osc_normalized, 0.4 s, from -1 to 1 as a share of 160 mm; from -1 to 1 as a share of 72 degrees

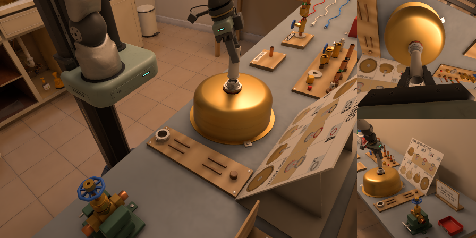R 479 193 233, 30 13 -94, -37 93 0, 31. Camera 790 -402 584, -52 53 -67, 77 63 -10

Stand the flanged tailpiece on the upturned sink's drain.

[-0.002, 0.005, -0.024, 0.000, -0.001, 0.002, 0.52]
